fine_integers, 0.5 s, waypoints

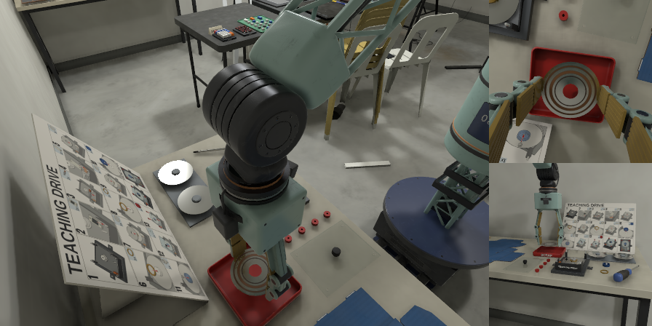R 1029 -21 850, -1 -1 -100, -8 100 -1, 93. Base. Camera 1180 197 1360, -39 -62 -68, -84 55 -3
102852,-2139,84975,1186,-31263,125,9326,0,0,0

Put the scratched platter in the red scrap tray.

103061,-1942,83282,1364,-31377,-46,8357,-6,14,-2
